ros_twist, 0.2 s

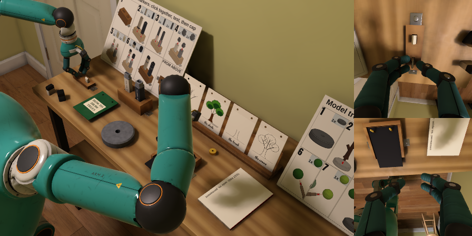R 390 -336 158, -1 0 -100, -1 -100 0, 32, tips 0 -25 146, 12 24 147, -12 24 147. L 506 316 38, 8 -1 -100, -100 0 -8, 12, tips 0 15 145, 12 -14 147, -12 -14 147. Base. Camera -109 -860 980, 51 53 -68, 72 -69 1

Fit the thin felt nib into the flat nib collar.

right_twist: {linear: {x: 0.000, y: 0.000, z: 0.000}, angular: {x: 0.00, y: 0.00, z: 0.00}}
right_gripper: {position: 0.033}
right_thumb: {thumb_x: 0.000, thumb_y: 0.000, thumb_z: 0.000}
right_index: {index_x: 0.000, index_y: 0.000, index_z: 0.000}
right_middle: {middle_x: 0.000, middle_y: 0.000, middle_z: 0.000}
left_twist: {linear: {x: -0.001, y: 0.001, z: -0.006}, angular: {x: 0.00, y: 0.00, z: 0.00}}
left_gripper: {position: 0.005}
left_thumb: {thumb_x: 0.000, thumb_y: -0.010, thumb_z: 0.000}
left_index: {index_x: 0.000, index_y: 0.012, index_z: 0.001}
left_middle: {middle_x: 0.000, middle_y: 0.012, middle_z: 0.000}
cmd_vel: {linear: {x: 0.000, y: 0.000}, angular: {z: 0.00}}
